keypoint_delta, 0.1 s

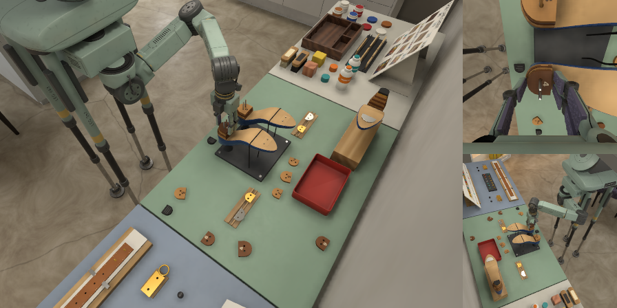R -22 787 690, 0 100 0, 82 0 -58, 49. Base. Camera 1732, 0 82 58, 100 0 0

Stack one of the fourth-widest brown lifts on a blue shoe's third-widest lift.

R500500500493499505507499495 B500500500
